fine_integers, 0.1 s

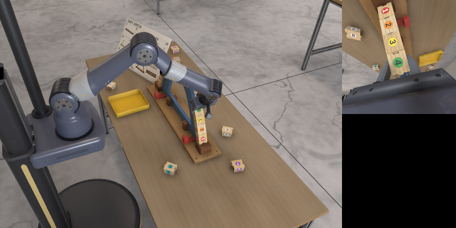R 620 -56 217, -1 49 -87, -100 -2 0, 43. Base. Camera 73 -1019 1170, 29 69 -67, 92 -39 1
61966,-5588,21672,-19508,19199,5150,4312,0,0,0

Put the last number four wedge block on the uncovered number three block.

61935,-5632,21492,-19511,19208,5161,6612,-13,-18,-1
